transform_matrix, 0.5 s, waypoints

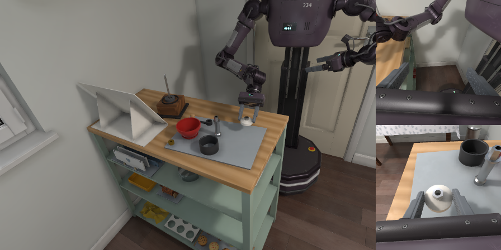R 595 -127 954, 82 -1 -57, -2 -100 0, 52. L 289 105 1088, -31 -88 -35, -95 33 0, 110. Base. Camera 1443 98 1574, -69 -44 -58, -44 89 -15
right matrix: 0.574 -0.017 0.818 0.595 -0.010 -1.000 -0.013 -0.127 0.819 -0.001 -0.574 0.954; gripper: 0.052
left matrix: -0.115 -0.945 -0.306 0.289 -0.335 0.327 -0.884 0.105 0.935 0.001 -0.354 1.088; gripper: 0.110
base: 0.000 0.000 0.000

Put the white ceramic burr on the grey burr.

right matrix: 0.512 -0.420 0.749 0.569 -0.227 -0.907 -0.354 -0.300 0.828 0.011 -0.560 1.050; gripper: 0.042
left matrix: -0.115 -0.945 -0.305 0.289 -0.336 0.326 -0.884 0.104 0.935 0.001 -0.355 1.088
